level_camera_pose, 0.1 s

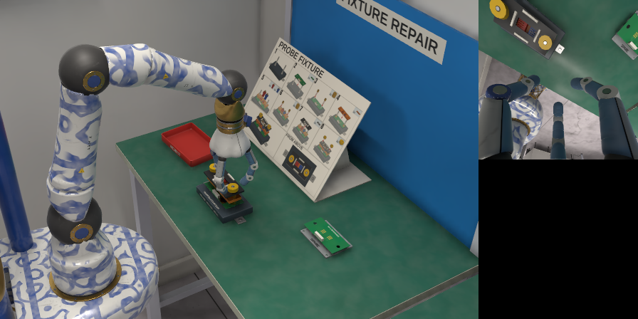R -21 964 1220, -1 100 -1, 57 0 -82, 53, tips 0 -41 147, 27 16 147, -27 16 147. Base. Camera 1131, 0 60 80, 100 0 0
R495741555499600499557500418053t500500500i500500500m500500500 B500500500

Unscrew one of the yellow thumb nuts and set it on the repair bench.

R496744562499600501513501401041t500513499i496498499m504498499
